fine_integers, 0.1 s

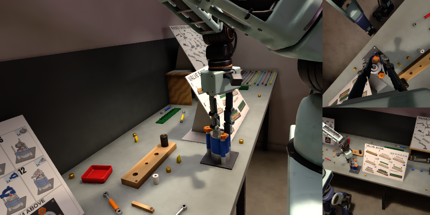R 271 -195 128, 0 -1 -100, 54 84 -1, 33. Base. Camera 112 389 411, 50 -80 -31, -86 -49 -12
27131,-19549,12755,-8853,-30139,159,3298,0,0,0

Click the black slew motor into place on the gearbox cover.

27131,-19549,13455,-8856,-30133,152,3978,-22,-1,-1
